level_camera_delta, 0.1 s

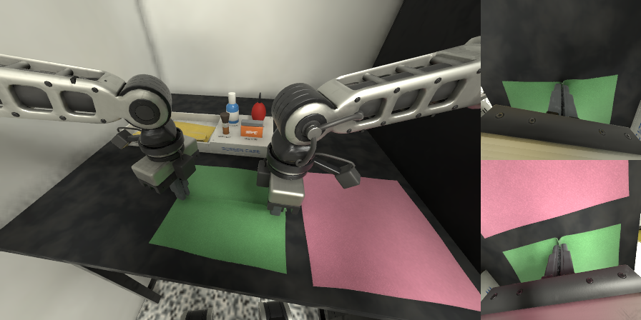R 74 305 190, 0 100 0, -18 -1 -98, 2. L -130 306 229, 0 100 0, 44 0 90, 2. Base. Head -5 42. Camera 1122, 0 67 74, 100 0 0

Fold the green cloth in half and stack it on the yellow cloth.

R500470500500500500502 L500470500500500500502 B500500500
